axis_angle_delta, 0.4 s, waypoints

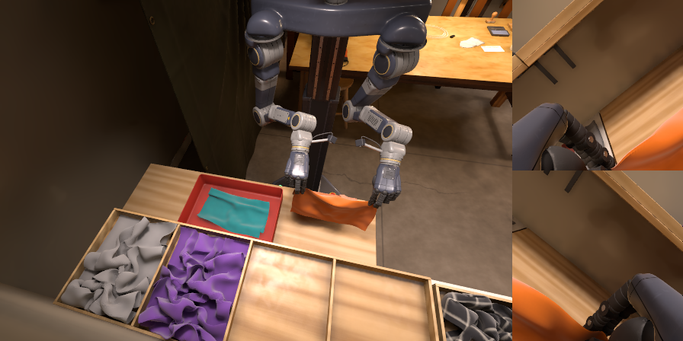R 424 -13 236, 31 2 -95, 95 6 31, 0, tips 15 37 124, 24 47 125, 6 48 126, -10 43 56, -22 42 51. L 422 232 236, 31 -2 -95, -95 5 -31, 0, tips 14 -38 125, 24 -46 124, 6 -47 125, -10 -43 56, -22 -42 51. Base. Camera 925 16 1017, -57 -21 -80, -26 96 -7

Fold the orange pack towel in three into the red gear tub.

right position: 0.9 -0.4 6.2; rotation: 0.00 -1.00 0.00 4.9; thumb: 0.7 4.4 -2.6; index: -0.9 -2.0 -1.2; middle: -0.3 -2.1 -1.5; ring: 0.0 0.0 0.0; little: 0.1 -0.1 0.0
left position: 0.9 -0.2 6.3; rotation: -0.05 -0.96 -0.26 5.2; gripper: 0.0; thumb: 0.7 -4.4 -2.6; index: -0.8 1.9 -1.1; middle: -0.3 2.0 -1.4; ring: 0.0 0.0 0.0; little: 0.0 0.0 0.0
